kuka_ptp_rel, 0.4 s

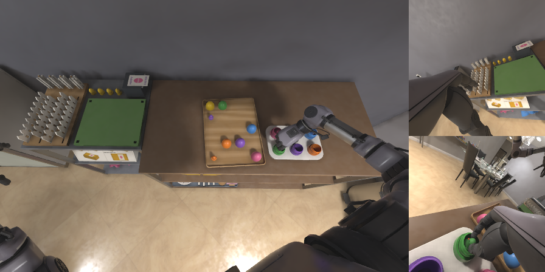R joints -21 60 90 99 -74 -103, 262 -492 59, 0 0 -100, 0 100 0, 3, tips 15 33 125, 22 59 126, 5 43 68, -12 41 60, -27 39 55. L joints 37 28 99 28 -97 4, 594 426 366, 0 0 -100, -100 0 0, 96, tips 15 12 123, 26 -105 124, 5 -106 125, -16 -106 122, -40 -102 103. Torso joints 662. Camera 210 -28 851, 33 -19 -92, -49 -87 0

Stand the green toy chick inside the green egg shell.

R: PTP_REL {A1 -0.09, A2 0.01, A3 -0.06, A4 0.04, A5 0.06, A6 -0.12}
R: GRIP(5.9)
R: SET_thumb({thumb_x -0.9, thumb_y -3.9, thumb_z 0.1})
R: SET_index({index_x 0.0, index_y 2.1, index_z 0.1})
